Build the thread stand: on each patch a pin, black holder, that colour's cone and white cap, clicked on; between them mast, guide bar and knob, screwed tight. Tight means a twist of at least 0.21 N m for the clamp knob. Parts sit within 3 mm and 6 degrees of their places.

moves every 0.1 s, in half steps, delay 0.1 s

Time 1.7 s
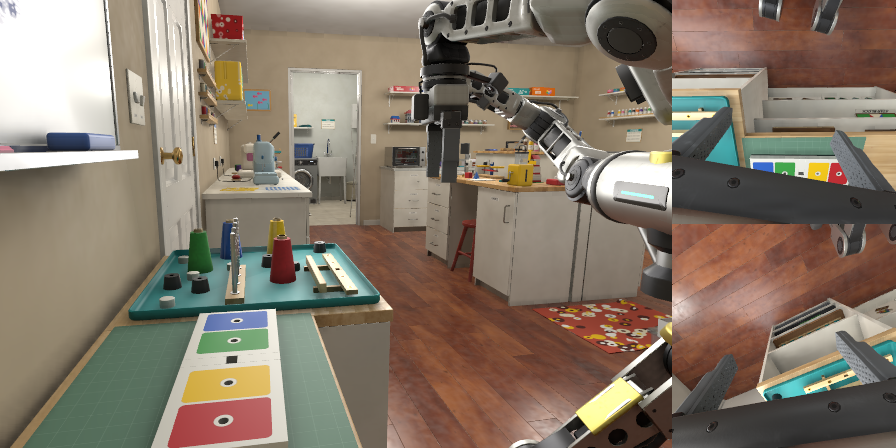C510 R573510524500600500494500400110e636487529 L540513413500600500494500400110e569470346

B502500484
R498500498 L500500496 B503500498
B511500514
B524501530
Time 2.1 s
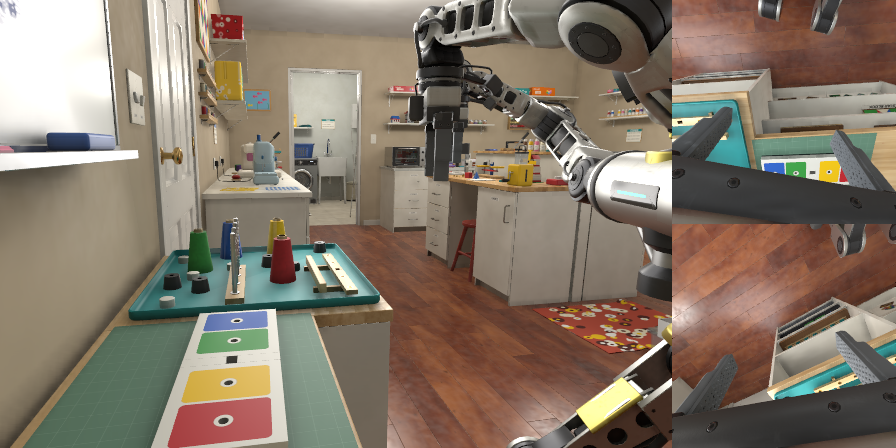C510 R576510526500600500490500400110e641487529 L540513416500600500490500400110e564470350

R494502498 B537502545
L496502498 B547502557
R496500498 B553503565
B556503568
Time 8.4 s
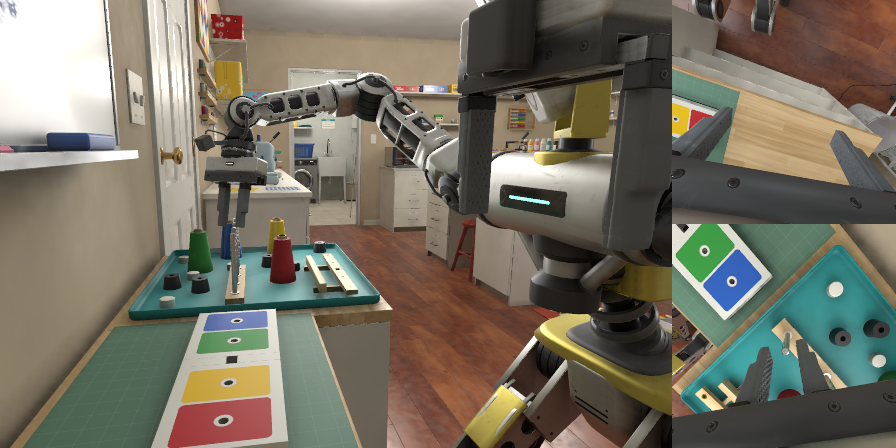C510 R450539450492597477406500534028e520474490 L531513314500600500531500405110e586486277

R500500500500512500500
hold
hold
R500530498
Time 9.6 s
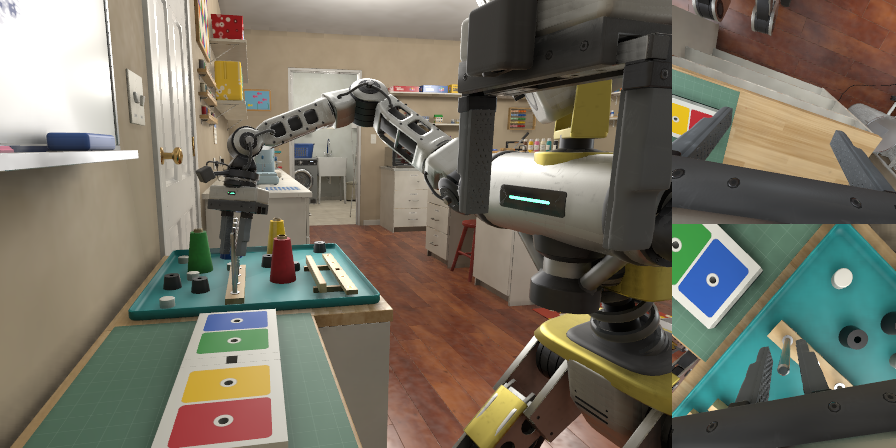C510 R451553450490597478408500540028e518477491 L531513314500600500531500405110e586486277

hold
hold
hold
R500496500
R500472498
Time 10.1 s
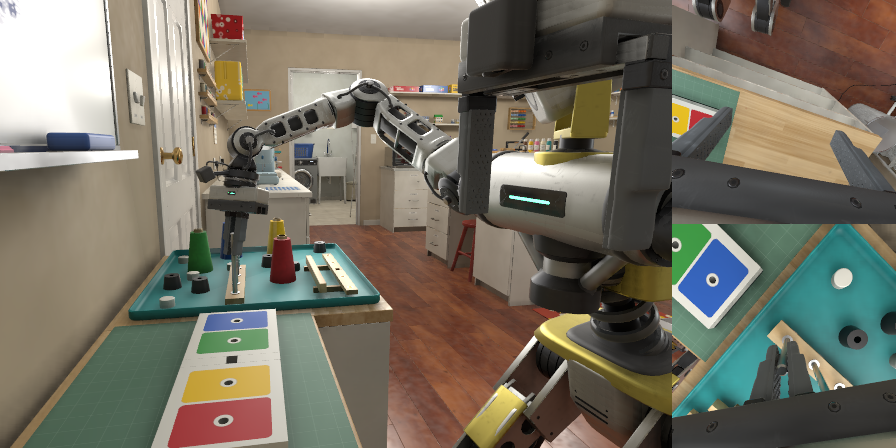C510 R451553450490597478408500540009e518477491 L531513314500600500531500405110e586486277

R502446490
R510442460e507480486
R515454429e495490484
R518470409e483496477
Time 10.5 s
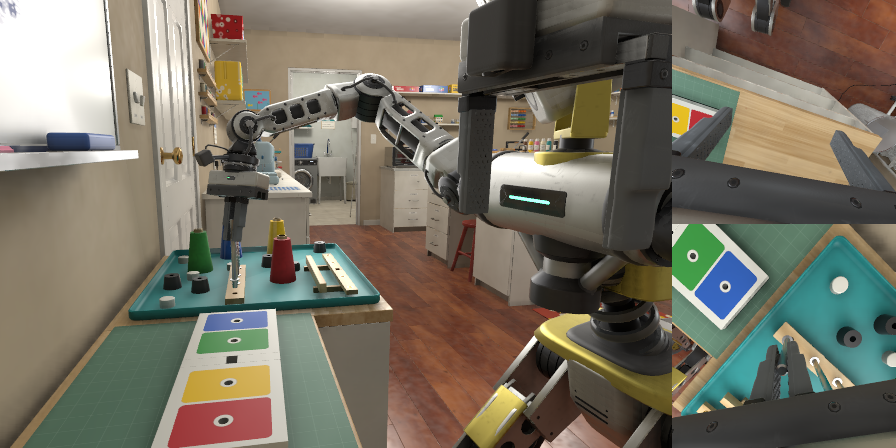C510 R451544446490597477408500540009e520474490 L531513314500600500531500405110e586486277

R521484403e477502475
R523492401e471508473
R523496401e465514470
R521500401e462516464
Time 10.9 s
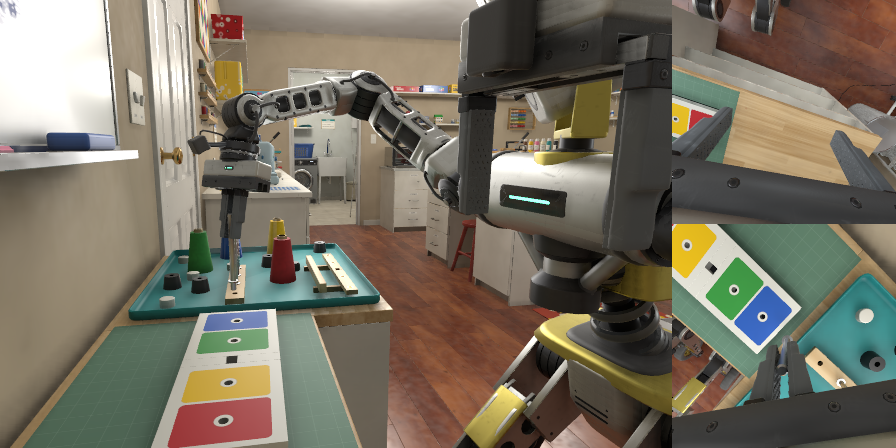C510 R456539426490597478408500540009e515474484 L531513314500600500531500405110e586486277

R521502401e462516458
R523508403e464516450
R520516411e468514448
R513528439e476512461
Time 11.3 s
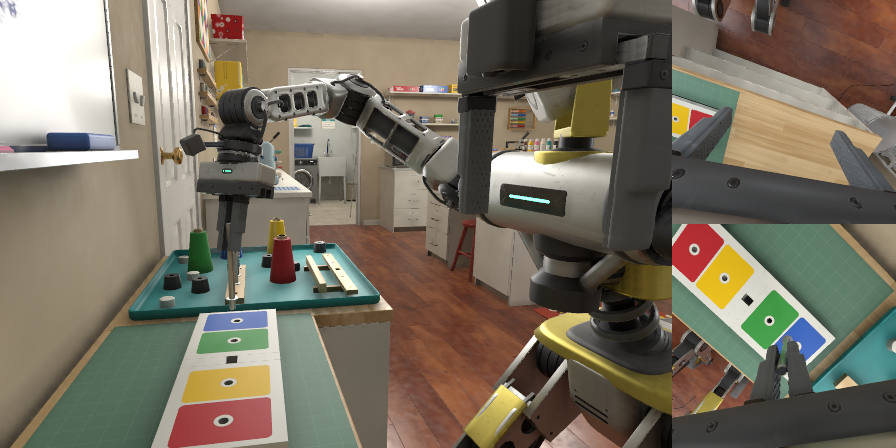C510 R461540404490597478408500540009e507477475 L531513314500600500531500405110e586486277

R508534468e483512479 L500498500
R503524488
hold
R500500500
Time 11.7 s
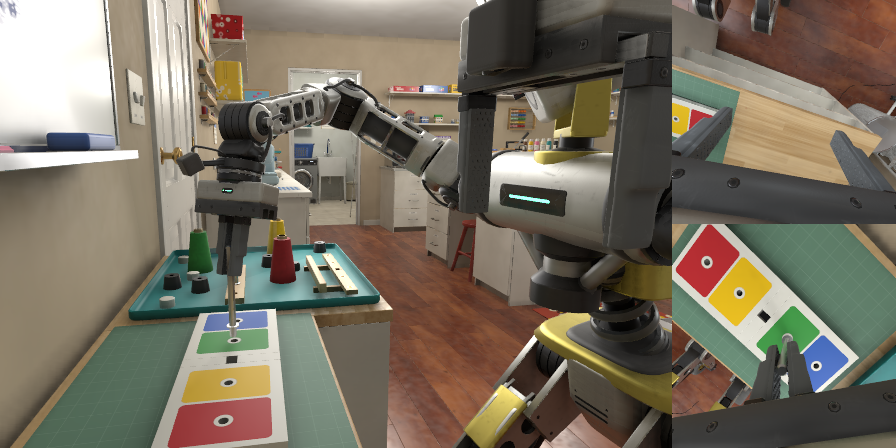C510 R462546395490597478409500540009e503479469 L531513314500600500530500405110e586485277

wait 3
R502502502
R502506502
R502512502
R502516502
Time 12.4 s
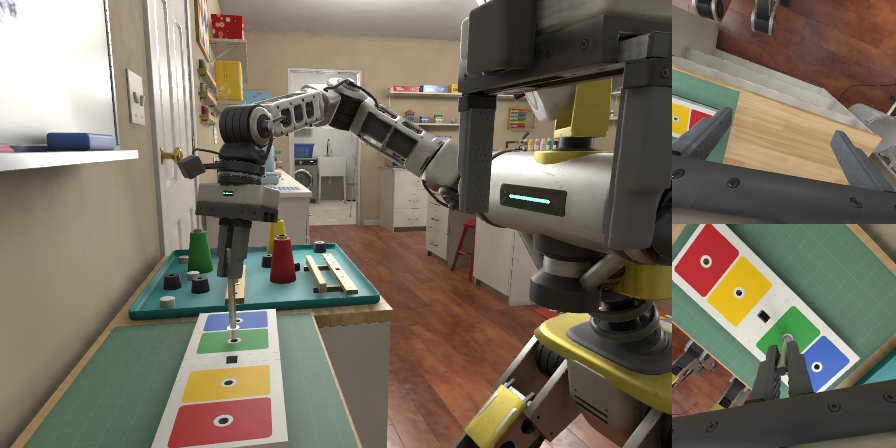C510 R463547395490597478408500540009e503480469 L531513314500600500531500405110e586485277

R500520500
R500524500
R500516500
hold
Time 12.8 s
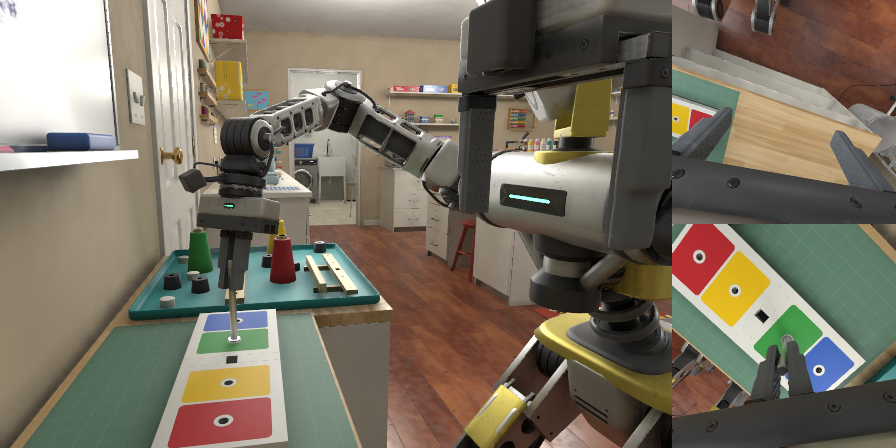C510 R463552395490597478409500540009e502481469 L531513314500600500531500405110e586485277

R500502500
hold
R500502500500500500519
hold
hold
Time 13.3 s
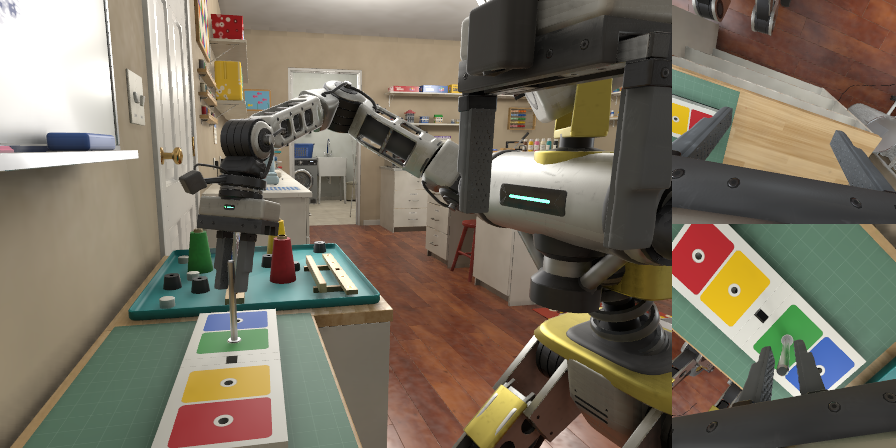C510 R463552396490597478409500540028e502481469 L531513314500600500531500405110e586485277

hold
R500496500
R500474500
R500446500
R500422504
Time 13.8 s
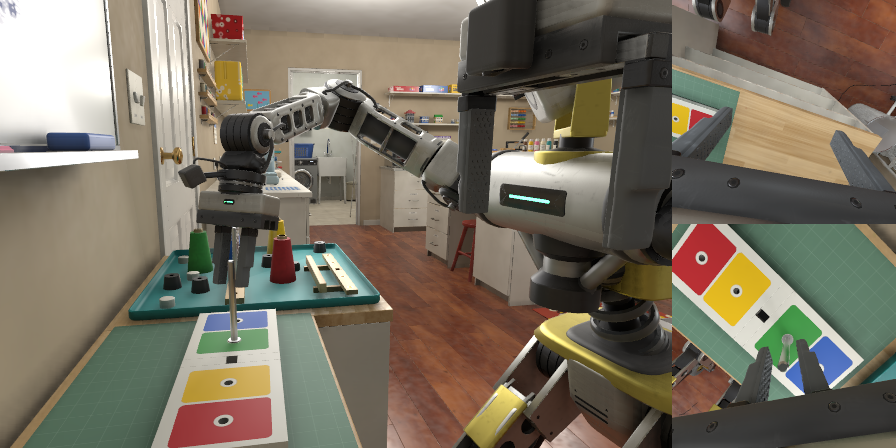C510 R463548396490597478408500540028e503480469 L531513314500600500531500405110e586485277

R499414512500502500500
R502428540500504502500e524486535
R503452570498508502500
R502470590498510500500
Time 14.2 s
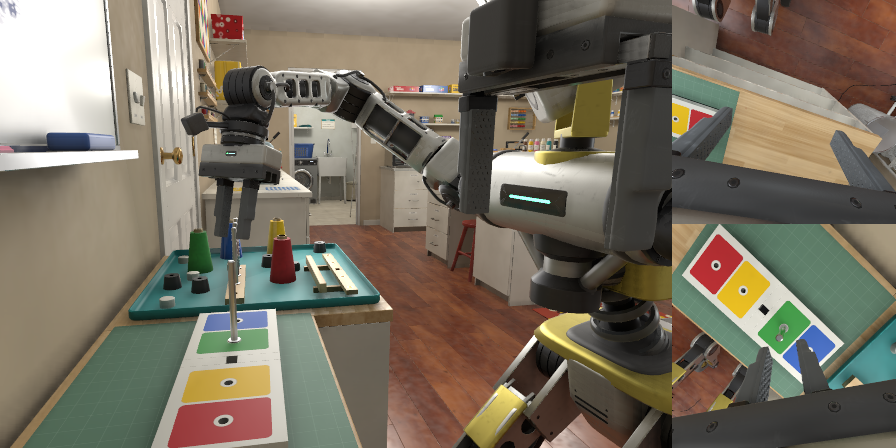C510 R463532402489597478409499542028e507475473 L531513313500600500531500405110e586485277

R501478594498510500500
R503482594498510500500
R504484592498510500500
R504486580500508500500e529528555
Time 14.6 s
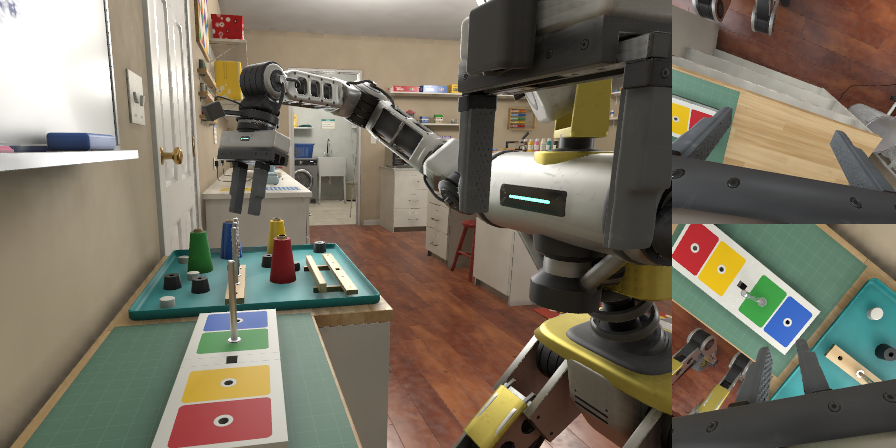C510 R464527422487596476413500549028e515478489 L531513314500600500531500405110e586486277

R503490564500506500500
R500494536500504500500
hold
hold
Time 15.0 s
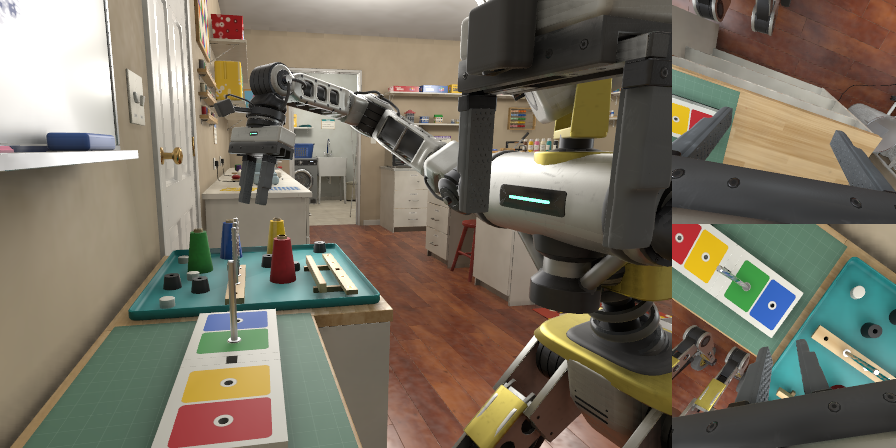C510 R464525433485596476415500553028e521483499 L531513314500600500531500405110e586486277

hold
hold
R500500502
R498498506500502500500
R497496514500504502500
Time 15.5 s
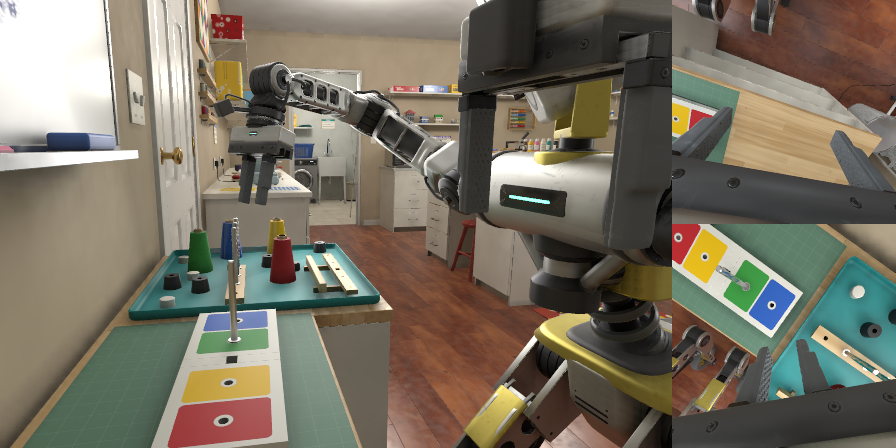C510 R464525433486596477415500553028e521483498 L531513314500600500531500405110e586486277

R495492524502504504500
R494490532502506504500e517496513
R494488538500508504500e521494513
R494486544500510504500e523500517
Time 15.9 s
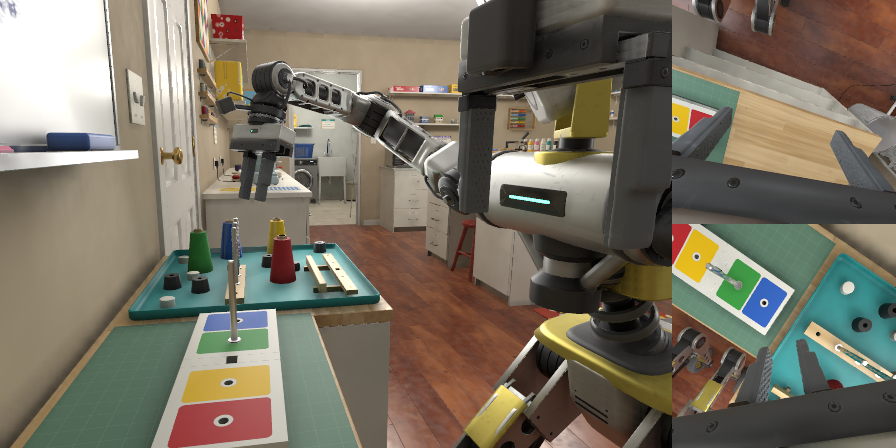C510 R463524438483596478417498556028e523483501 L531513314500600500530500405110e586485277

R493486552500512504500e525504519
R495484558500512504500e527506521
R497484562500514504500e529508523
R499488564500514504500e531512526
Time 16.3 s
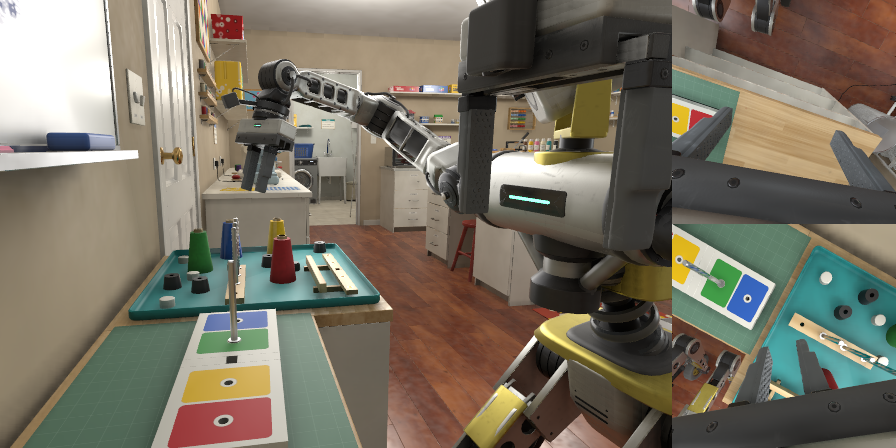C510 R462521449478595479422496562028e529484505 L531513314500600500531500405110e586486277

R501490566498514504500e531516526
R503492568498514504500e531520526
R505496568496514502500e531524526
R507502564494514500500e529530525
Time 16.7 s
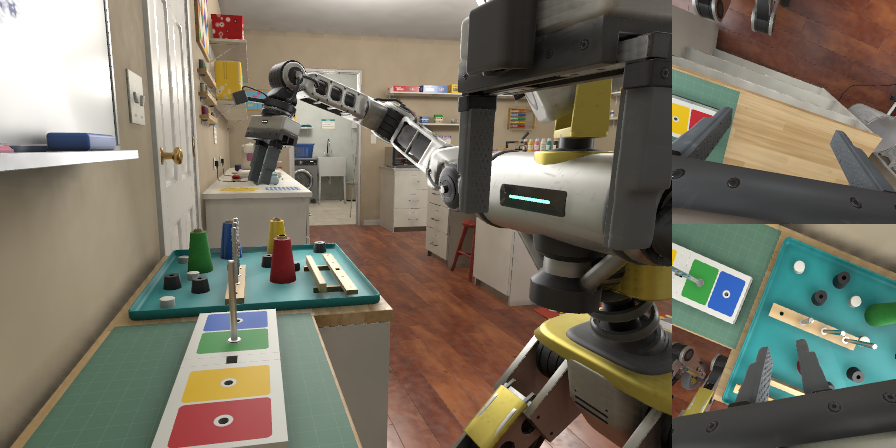C510 R462518463473594480429495570028e536487511 L531513314500600500531500405110e586486277

R507508560494512500500e525532523
R507512554494510500500e523534521
R510514549494508500500e519538519
R508518540492506498500e513540517
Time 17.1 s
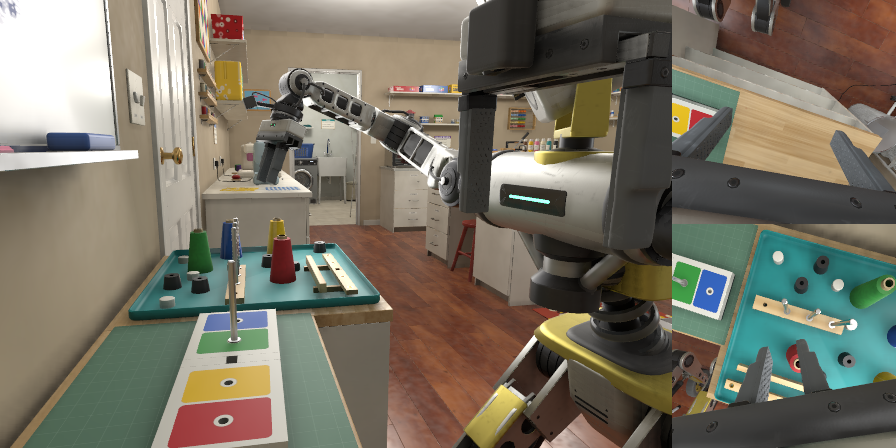C510 R464519477471593478436498577028e541495516 L531513314500600500531500405110e586486277

R506522532492504498500e509544514
R503526524492502498500
R501526516492500496500e494540506
R498524508492498496500e490538504
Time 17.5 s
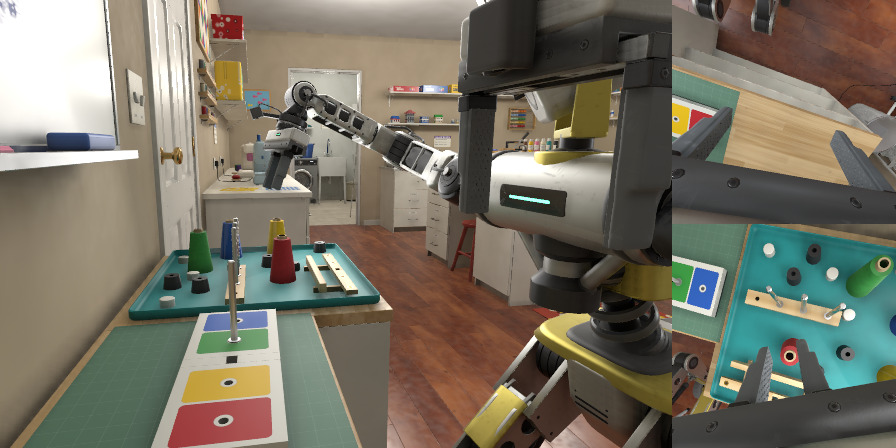C510 R465524484471592473438504579028e543504519 L531513314500600500531500405110e586486277

R496524498494494498500e486538501
R494522490496492498500e478536499
R493518484496492498500e476530497
R489512479498490498500e472528491
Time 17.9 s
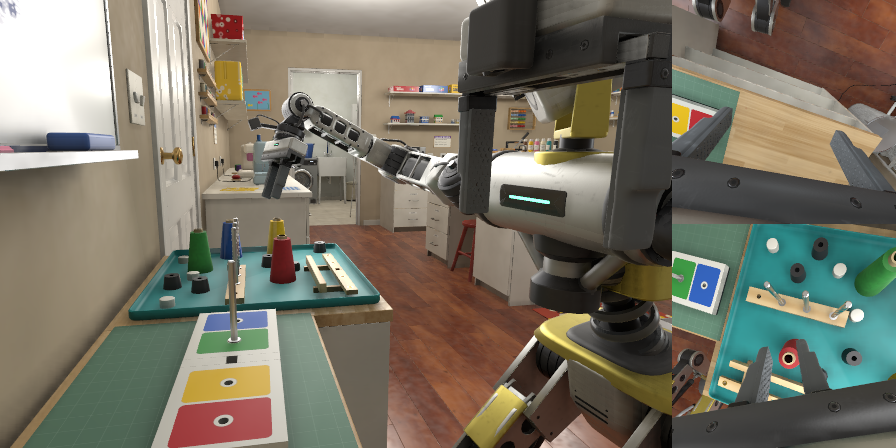C510 R464529484475591467436509576028e540512519 L531513314500600500531500405110e586486277

R489510477500488498500e471524489
R487506473500488500500e471514489 Le500498500
R487500473502488500500e473508487 Le500500502
R487494473504488502500e469506486
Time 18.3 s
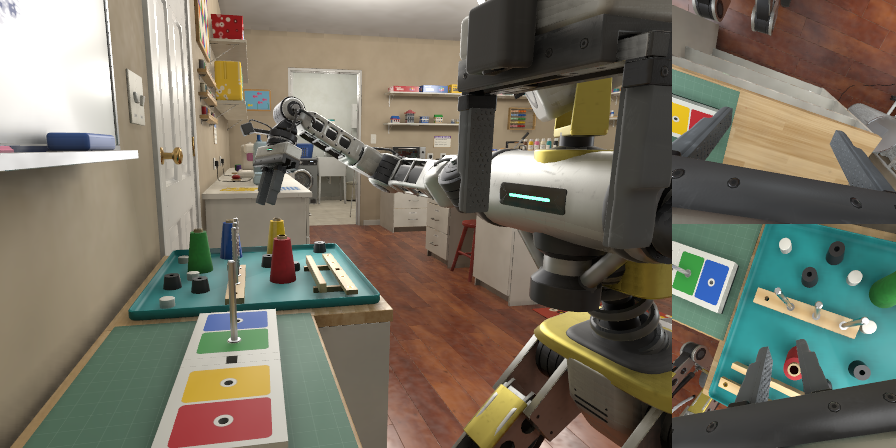C510 R462532479478591464430511570028e534517517 L531513314500600500531500405110e586485277

R489494473506490502500e471504487
R491494474506490500500e475496487 Le500500500
R491490476506490502500e477494485
R491486480506490502500e479494485
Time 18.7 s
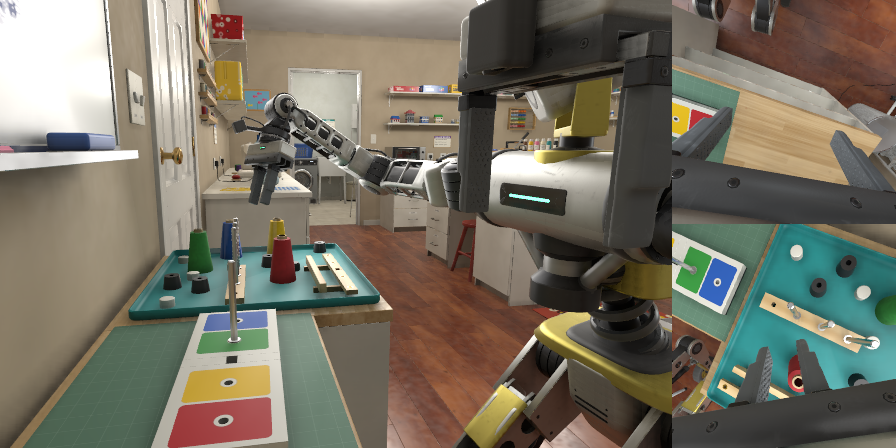C510 R459530473481592466424508564028e527518514 L531513314500600500531500405110e586485277

R493488482506492502500e481490487 Le500496502
R493488484506494502500e487488489
R495490488506494502500e488494491
R494490490504496502500e488492491
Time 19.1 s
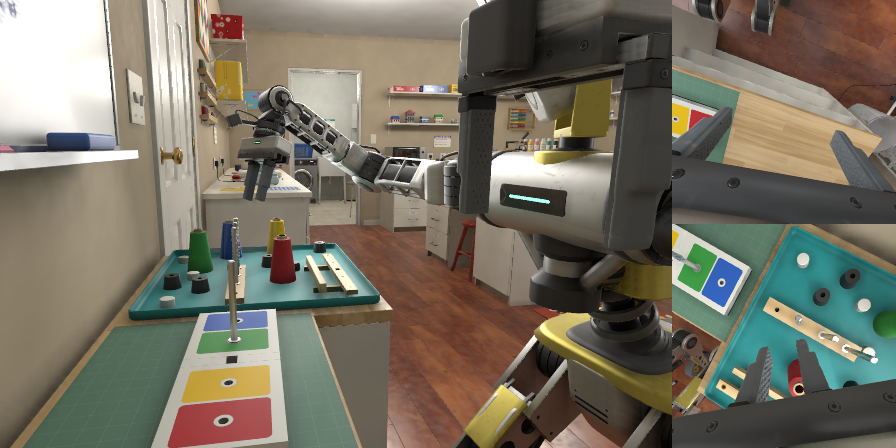C510 R458528469481593469420503560028e523516511 L531513314500600500531500405110e587485277

R496492492504496502500e492492494
R498494494
R500496496502498500500
hold
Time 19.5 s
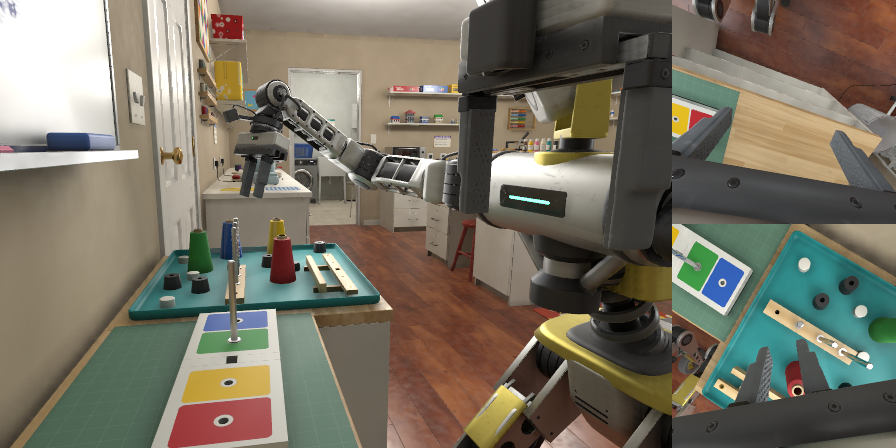C510 R457526467480594471418500557028e521514510 L531513314500600500531500405110e587485277

hold
hold
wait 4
R488516499504498498500
R476534497506494496500
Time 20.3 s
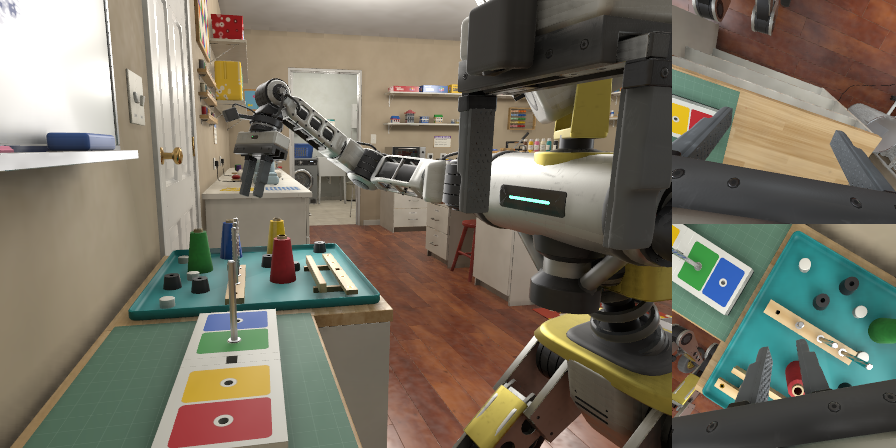C510 R457526467481594472418500557028e521514510 L531513314500600500531500405110e587485277

R466548492508492494500
R462550492510490494500
R468544492510492496500
R478532495506494496500
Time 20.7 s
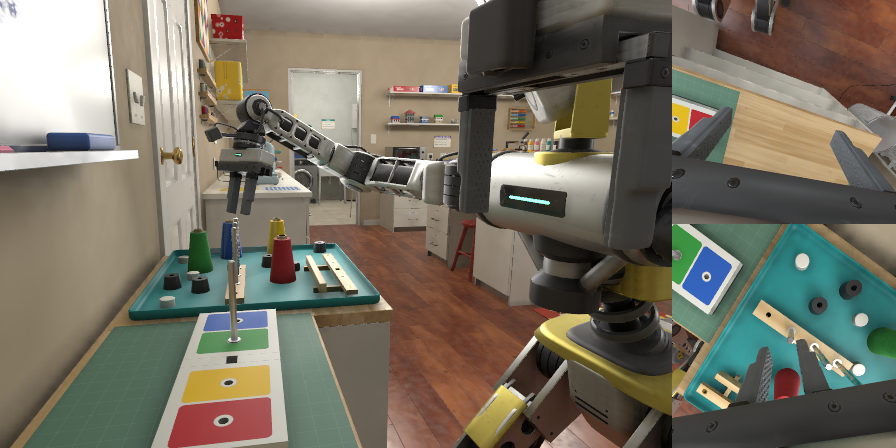C510 R449536465486596477414500551028e516516506 L531513314500600500531500405110e587485277

R488516497
hold
hold
hold
hold
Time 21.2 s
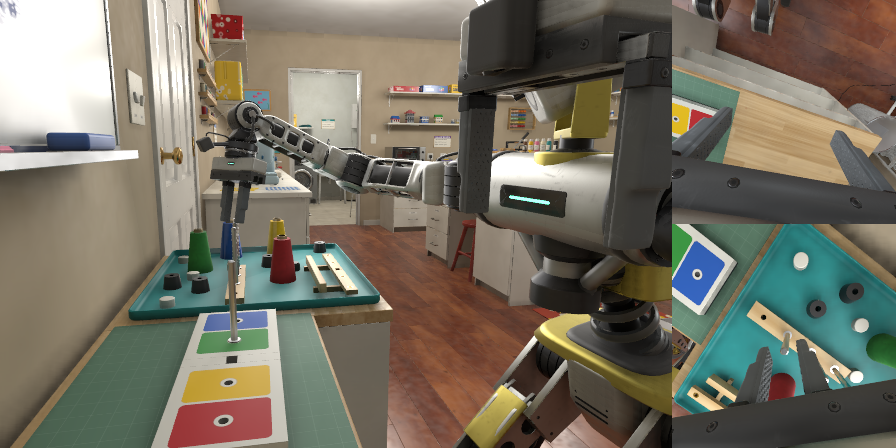C510 R447539465488597479413500550028e513516504 L531513314500600500531500405110e587485277

R502528500
R502556498
R502564500
R500550500
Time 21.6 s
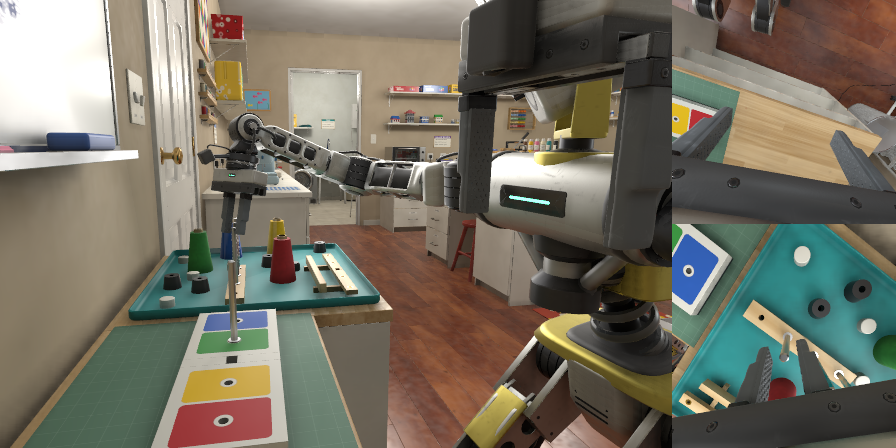C510 R447547465488597479413500550028e515518505 L531513314500600500531500405110e587485277

R500532500
R500516500
hold
hold
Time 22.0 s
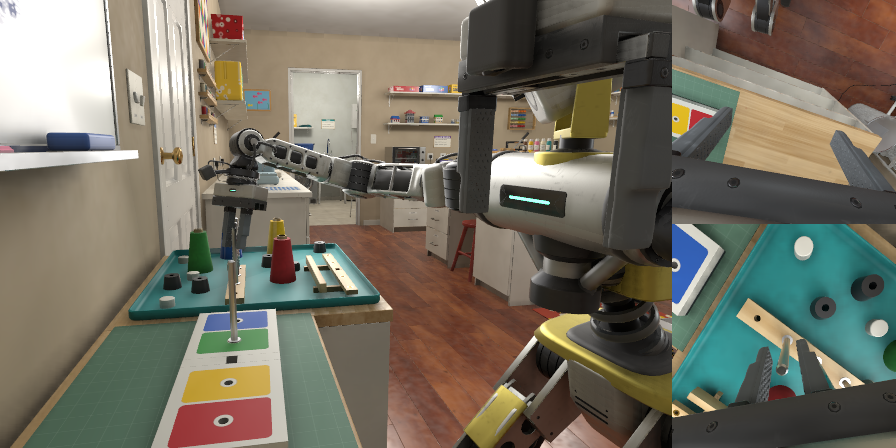C510 R447553465488597479413500550028e516520506 L531513314500600500531500405110e587485277

R500500500500500500472
hold
hold
hold
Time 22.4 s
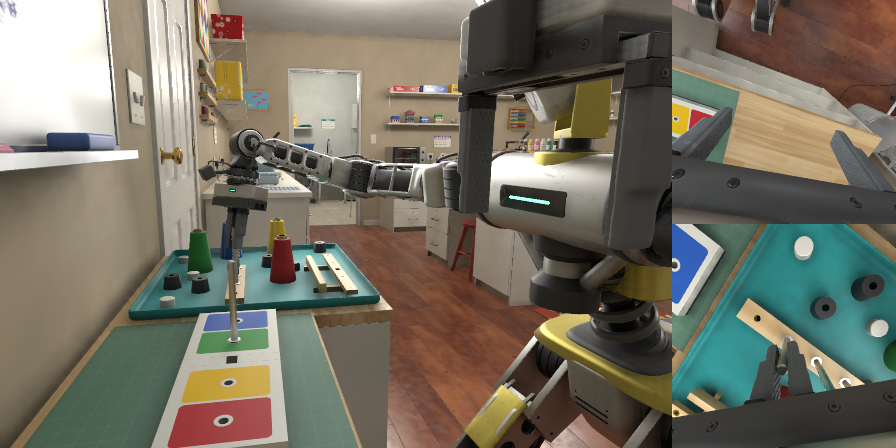C510 R447553465488597479413500550009e516520506 L531513314500600500531500405110e587485277

R500494500
R500470498
R502440492
R508426466
R511426440
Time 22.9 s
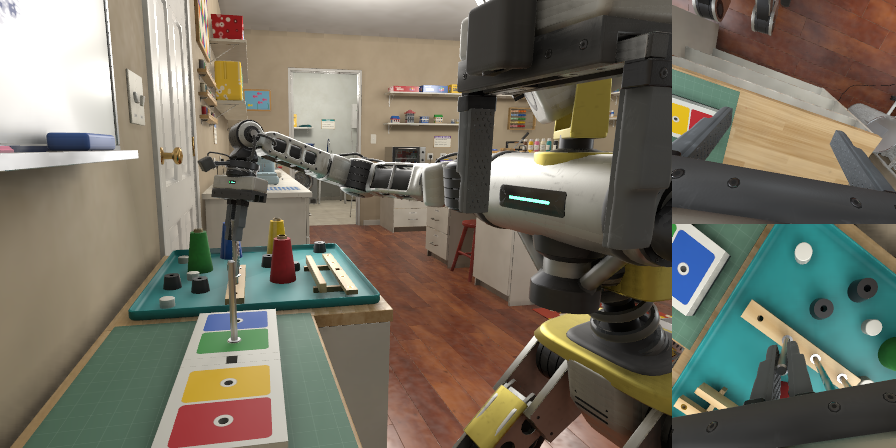C510 R448546464488597479413500550009e515519505 L531513314500600500531500405110e587485277

R516434421e468474466
R518442411
R519448407
R519450407e466468452
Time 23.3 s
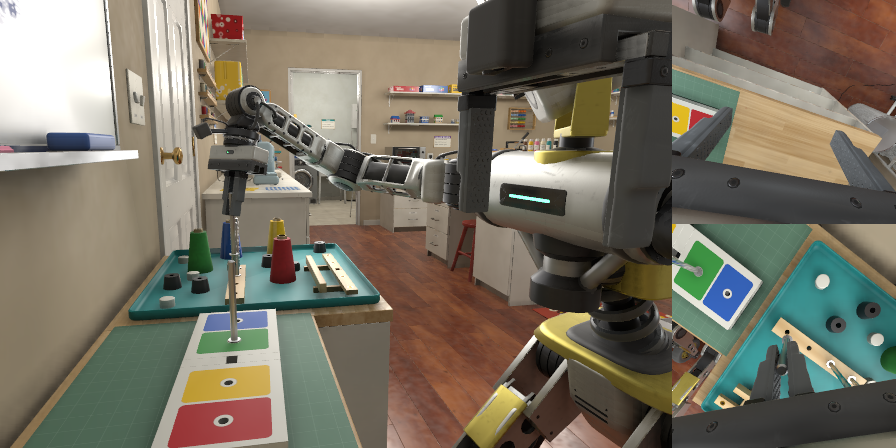C510 R451532448488597479413500550009e508513498 L531513314500600500530500405110e587485277

R519448407e472454453
R519448407e476444449
R519448407e481440445
R518448409e481448439
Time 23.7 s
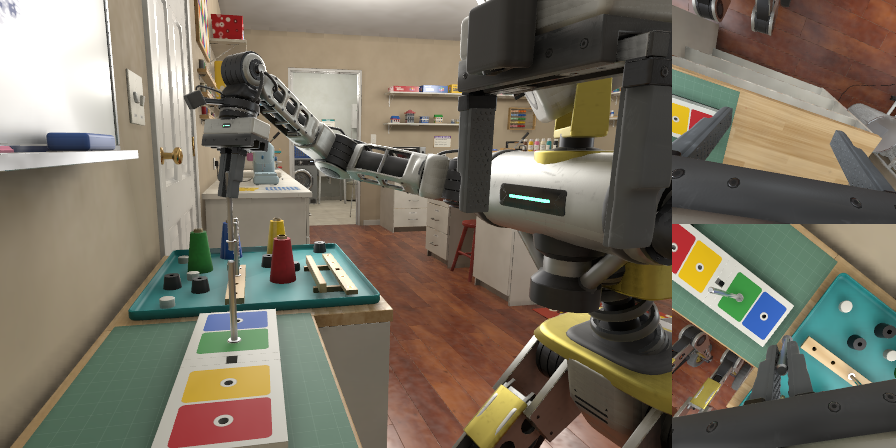C510 R455521428488597479413500550009e501504487 L531513314500600500531500405110e587485277

R518448409e485448435
R519452407e491446431
R519460405
R519474401
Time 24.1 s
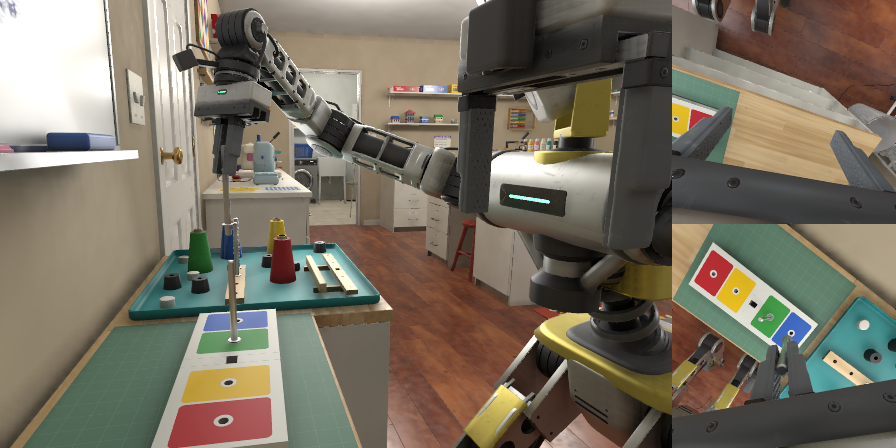C510 R459510408488597479413500550009e498492473 L531513314500600500531500405110e587485277

R519500401
R519524403
R518548411
R518562415
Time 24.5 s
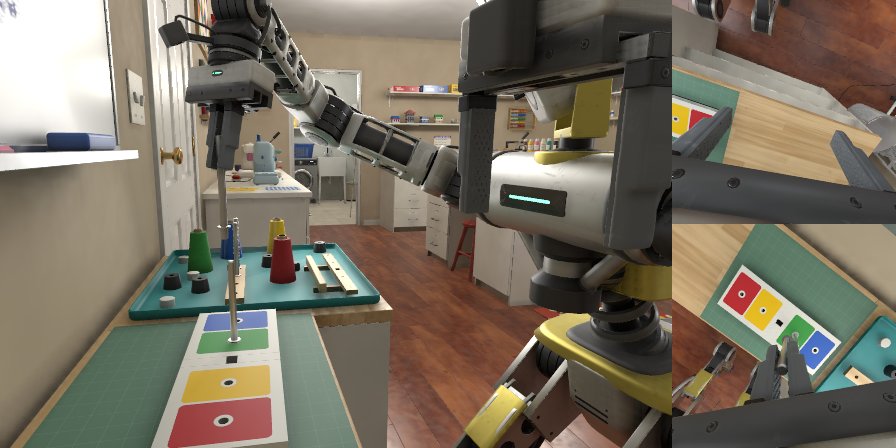C510 R463509386488597479413500550009e496488456 L531513314500600500531500405110e587485277

R516568419
R516566419
R516566421
R516568421
